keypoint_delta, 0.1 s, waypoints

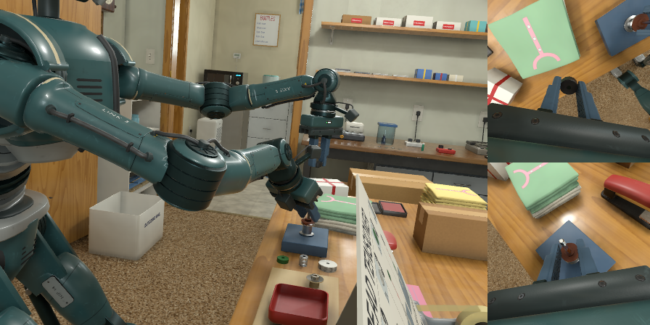R 175 303 992, 50 70 51, 71 0 -70, 26. L 211 211 1161, 0 100 0, -83 0 -55, 26. Base. Camera 380, 2 19 98, 100 -9 0

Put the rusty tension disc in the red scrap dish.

R501503502502500498501500498 L500501500510500508488500492 B500500500
